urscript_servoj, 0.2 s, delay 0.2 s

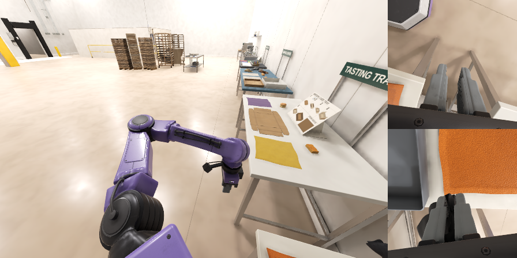R joints 136 26 29 90 -22 -74 -2, 554 -230 1032, 0 0 -100, -78 62 0, 13. L joints 115 71 68 129 -50 -104 49, 392 249 1012, 0 0 -100, 65 76 0, 19. Torso joints 783. Base. Head 54 34. Camera 102 72 1518, 48 67 -56, 81 -58 0
servoj([2.3745, 0.4527, 0.5003, 1.5648, -0.3922, -1.2928, -0.0348]) # right
rq_move(221) # right
servoj([2.0070, 1.2404, 1.1818, 2.2590, -0.8771, -1.8188, 0.8467]) # left
rq_move(204) # left
set_torso([0.783])
set_base([0.000, 0.000, 0.0000])
set_head([0.9486, 0.6005])

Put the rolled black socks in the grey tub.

servoj([2.3749, 0.4480, 0.5013, 1.5637, -0.3902, -1.2938, -0.0302]) # right
rq_move(231) # right
servoj([2.0076, 1.2477, 1.1810, 2.2623, -0.8780, -1.8194, 0.8443]) # left
set_base([0.012, -0.001, -0.1597])
